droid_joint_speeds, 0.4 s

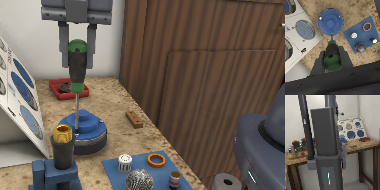R joints -2 30 82 -1 67 82, 517 13 220, 0 -1 -100, -99 -17 0, 32. Torso joints 518. Camera 401 496 392, -1 -91 -42, -99 -3 11

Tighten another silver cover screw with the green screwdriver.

[0.01, 0.04, -0.07, -0.01, 0.04, 2.06, 0.80, 0.000]
